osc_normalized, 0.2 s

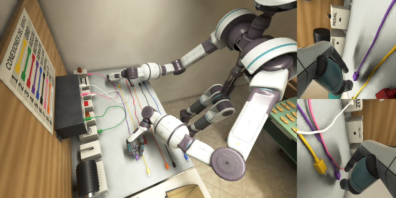R 829 -205 40, 30 -70 -65, 93 36 5, 11, tips 22 36 153, 23 81 155, 9 55 93. L 590 441 41, -24 72 -65, -93 -36 -5, 12, tips 21 -36 153, 23 -81 155, 9 -55 92. Base. Camera 647 699 869, -12 -64 -76, -99 2 14

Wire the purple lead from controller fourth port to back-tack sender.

[0.006, 0.001, -0.076, 0.000, 0.000, 0.000, 0.81, 0.000, 0.000, 0.000, 0.000, 0.000, 0.000, 0.000, 0.000, 0.000, 0.000, -0.002, -0.080, -0.009, 0.009, -0.021, 0.81, 0.000, 0.000, 0.000, 0.000, 0.000, 0.000, 0.000, 0.000, 0.000, 0.000, 0.000, 0.000]
